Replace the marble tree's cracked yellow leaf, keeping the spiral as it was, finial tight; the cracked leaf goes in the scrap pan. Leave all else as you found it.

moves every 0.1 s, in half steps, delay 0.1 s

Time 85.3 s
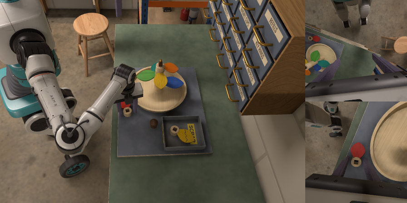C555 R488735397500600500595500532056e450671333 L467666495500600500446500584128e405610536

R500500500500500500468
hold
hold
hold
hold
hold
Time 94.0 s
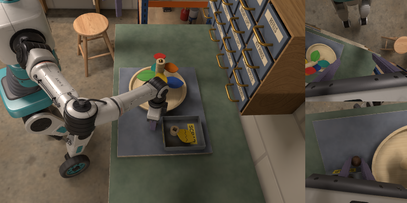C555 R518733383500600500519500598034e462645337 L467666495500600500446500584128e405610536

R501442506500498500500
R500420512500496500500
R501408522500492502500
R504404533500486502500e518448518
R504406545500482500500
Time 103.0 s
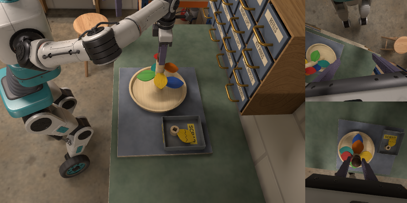C555 R523682432500600500525500403044e478613372 L467666495500600500446500584128e405610536

R500500502500392500500
R500500502500394500500e507518495
R500500500500394500500
R500500500500392500500
R500498500502392500500
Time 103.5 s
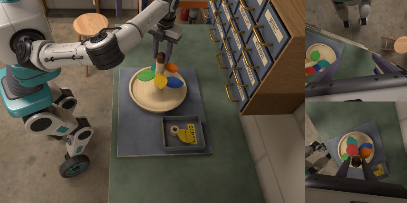C555 R523682432501600500596499472044e479616371 L467666495500600500446500584128e405610536

R500500500500392502500e506516497
R500502500500392500500
R500502500500392500500e500500500
R500500500500392500500
R500498502500394500500
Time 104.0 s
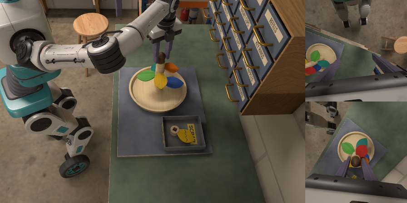C555 R523682432500600500573500568044e480618371 L467666495500600500446500584128e405610536

R500500500500394500500
R500500500500392500500e500496502
R500500500500392500500
R500500502500396500500
R500500500500412500500
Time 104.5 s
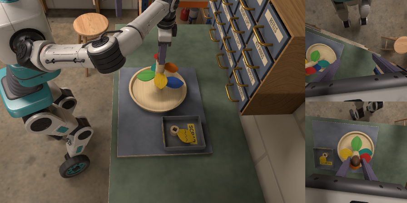C555 R523682432500600500480500598044e480618371 L467666495500600500446500584128e405610536

R500500500500436500480
R500500500500464500500
R500500500498490500500
R500500500498522500500
R500502502500552500500e500500500
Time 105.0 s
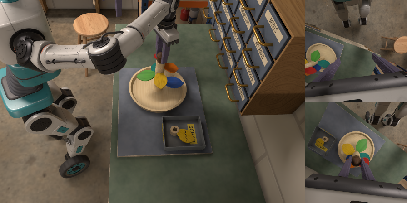C555 R523682432500600500457500590034e480618371 L467666495500600500446500584128e405610536

R500502502500580500500
R500502502500600500500
R500502502500608500500
R500502502500608500500e497492504
R499502504500608500500
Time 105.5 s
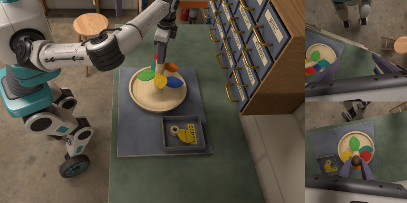C555 R523682432500600500545500589034e479616371 L467666495500600500446500584128e405610536

R499502504500608500500
R499504504500608500500e496490503
R501504504500610500500
R501502504500610500500
R502504502500608500500
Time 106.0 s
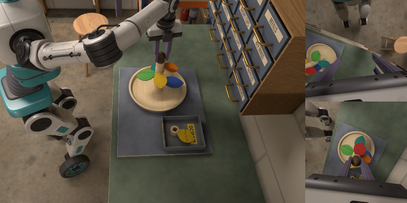C555 R523682432500600500600500507034e477612373 L467666495500600500446500584128e405610536

R502504502500608500500e495488507
R504504503500610500500
R504504501500610500500
R504504501500610500500e495484509
R504504501500610500500
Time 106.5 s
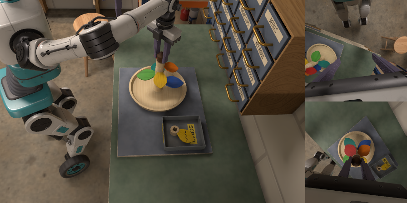C555 R523682432500600500557500418034e475608375 L467666495500600500446500584128e405610536

R504504499500610500500
R504504499500608500500e499496504
R504504499500608500500e502502500
R504504497500610500500e502504498
R504504497500610500500e500502500
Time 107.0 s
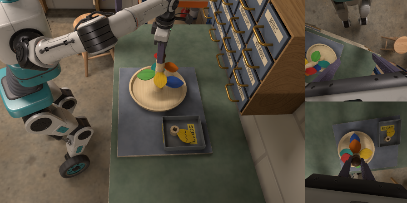C555 R523682433500600500458500409034e475606376 L467666495500600500446500584128e405610536

R504504497500610500500e502504498
R503502496500610500500e500500500
R503502494500610500500e502504498
R503502494498606500500
R501504494498588500500e497492504
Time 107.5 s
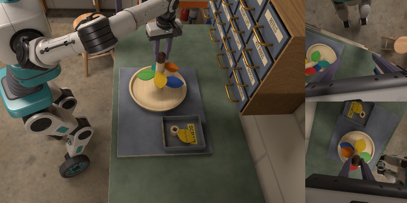C555 R523682433500600500401500489034e474605376 L467666495500600500446500584128e405610536

R501502496500566500510
R501502496500536500500
R501502496498512500500
hold
hold
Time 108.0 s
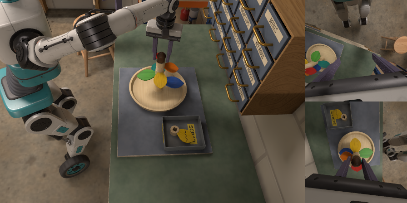C555 R523682432500600500402500520044e474604377 L467666495500600500446500584128e405610536

hold
R500500500500474500500
R500500500500446500500
R500502500500422500500
R500500500500402500500e512522487
R500500500500394500500
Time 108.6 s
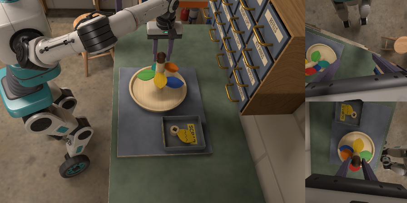C555 R523683432500600500404500473044e475607375 L467666495500600500446500584128e405610536

R500500500500392500500
R500500500500392500500
R500500500500392500500e509520493
R500500500500392500500
R500500500500392500500
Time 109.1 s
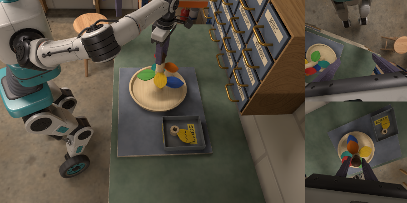C555 R523682432500600500474500403044e477612373 L467666495500600500446500584128e405610536

R500498500500392500500e507516495
R500498500500392502500
R500500500500392500500
R500500500500392500500e505516493
R500500500500392500500
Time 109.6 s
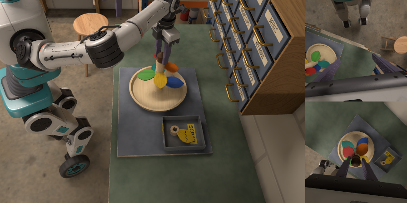C555 R523682432500600500570500429044e479616372 L467666495500600500446500584128e405610536

R500500500500394500500
R500500500500394500500
R500500500500392500500
R500500500500392502500
R500500500500392502500
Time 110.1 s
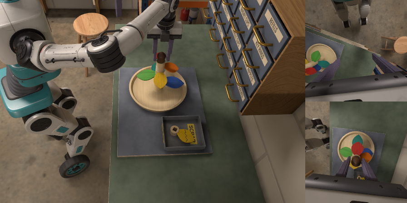C555 R523682432500600500597500524044e480618371 L467666495500600500446500584128e405610536

R500500500500392500500
R500500500500392500500e498494502
R500500500500392500500
R500500502500396500500
R500500500500412500500
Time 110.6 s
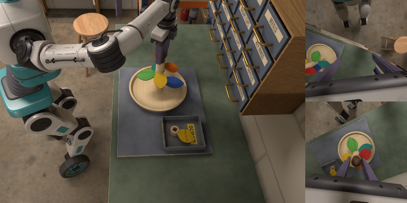C555 R523682432500600500530500596044e480618371 L467666495500600500446500584128e405610536

R500500500500434500480
R500500500500464500500
R500502500500492500500
R500502500500522500500
R500502500500552500500
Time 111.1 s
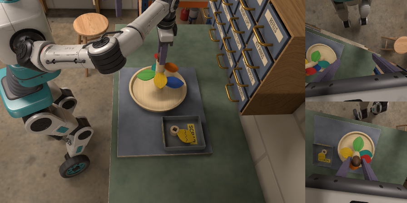C555 R523682432500600500492500600035e480618371 L467666495500600500446500584128e405610536

R500500500500580500500
R500502500500598500500
R500502500500606500500
R500502500500608500500
R500502500500608500500e496490503
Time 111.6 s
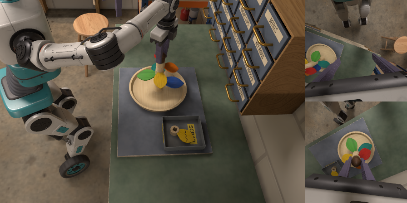C555 R523682432500600500569500572034e478614372 L467666495500600500446500584128e405610536

R500502500500608500500
R500502500500608500500
R500502500500608500500
R500502500500608500500e496488503
R500502500500610500500
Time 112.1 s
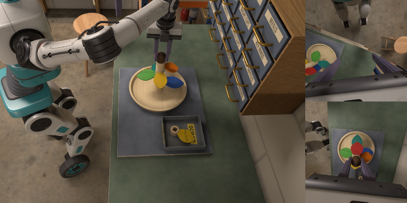C555 R523682432500600500597500477034e477610374 L467666495500600500446500584128e405610536

R500502500500610500500
R500502500500608500500
R500502500500608500500e493486509
R500502500500608500500
R500502500500608500500e500498502
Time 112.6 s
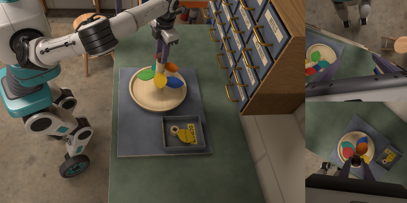C555 R523682432500600500529500404034e474606376 L467666495500600500446500584128e405610536

R500502500500608500500e502504498
R500502500500608500500e502504498
R500502500500608500500e500500500
R500502500500608500500e502502498
R500502500500608500500e500500500
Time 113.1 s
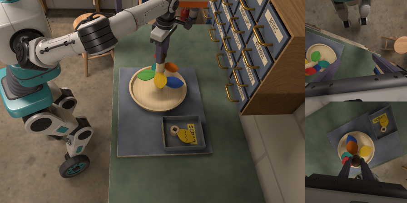C555 R523683432500600500432500426034e475606376 L467666495500600500446500584128e405610536

R500502500500608500500e500502500
R500502500500606500500
R500502498500588500500
R500502498500564500510e497492506
R500502500500536500500
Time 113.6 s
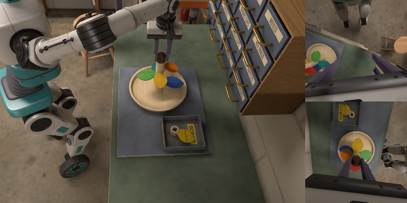C555 R523683432500600500400500510034e474604377 L467666495500600500446500584128e405610536

hold
hold
hold
hold
hold
hold
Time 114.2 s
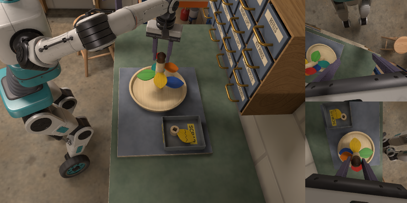C555 R523683432500600500402500520044e474604377 L467666495500600500446500584128e405610536

R500500500500474500500
R500500500500446500500
R500500498500422500500
R500500500500402500500e511520489
R500500500500394500500
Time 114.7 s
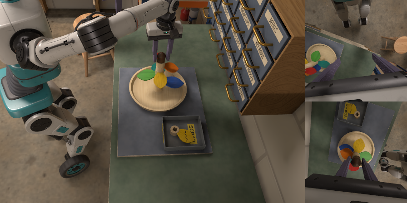C555 R523683432500600500407500463044e475607375 L467666495500600500446500584128e405610536

R500500500500392500500
R500498500500392500500e509520491
R500498500500392500500
R500500500500392500500
R500500500500392500500
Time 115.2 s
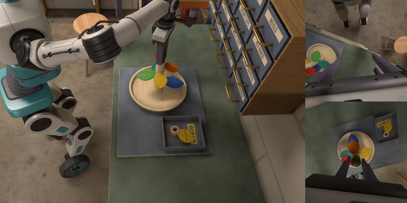C555 R523683432500600500484500401044e477612373 L467666495500600500446500584128e405610536

R500500500500392500500e507518493
R502500500500392500500
R500500500502392500500
R500498500502392500500e507516495
R500500500500392500500
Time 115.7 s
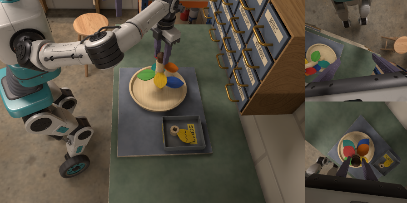C555 R523682432500600500577500436044e479616371 L467666495500600500446500584128e405610536

R500502500500392500500
R500500500500392500500e506512499
R500500500500392500500
R500500500500394500500
R500500500500394500500e500496502
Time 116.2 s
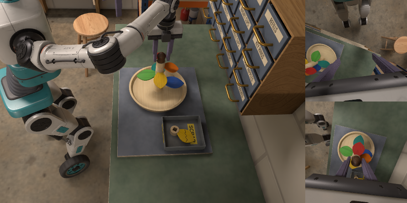C555 R523682432500600500594500533044e480619371 L467666495500600500446500584128e405610536

R500500500500392500500
R500500502500392500500
R500500500500392500500e500498502
R500500500500394500500
R500500500500412500500
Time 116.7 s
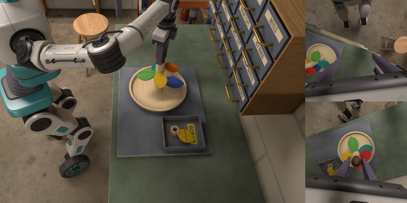C555 R523682432500600500520500598044e480618371 L467666495500600500446500584128e405610536

R500500500500436500480
R500500500500464500500
R500500500500492500500
R500502500500522500500
R500502500500550500500
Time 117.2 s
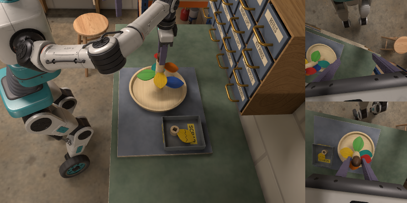C555 R523682432500600500496500600035e480618371 L467666495500600500446500584128e405610536

R500502500498580500500e499496504
R500502500500600500500
R500502500500606500500
R500502500500608500500
R500502500500608500500e497490504
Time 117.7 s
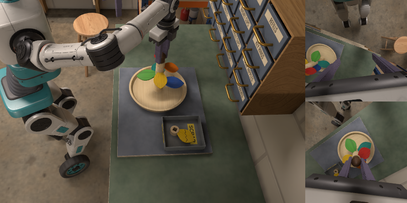C555 R523683432500600500577500564034e479615372 L467666495500600500446500584128e405610536

R500502500500608500500
R500502500500608500500
R500502500500608500500
R500502500500608500500e495490505
R500502500500608500500
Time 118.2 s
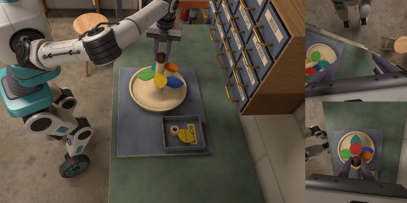C555 R523683432500600500594500467034e477612373 L467666495500600500446500584128e405610536

R500502500500608500500
R500502500500608500500
R500502500500610500500e495486507
R500502500500610500500
R500502500500608500500
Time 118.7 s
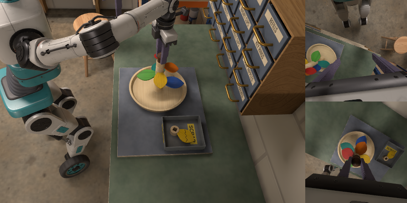C555 R523683432500600500519500402034e475607375 L467666495500600500446500584128e405610536

R500502500500608500500e497496504
R500502500500608500500
R500502500500608500500e502504498
R500502500500608500500
R500502500500608500500e502504498
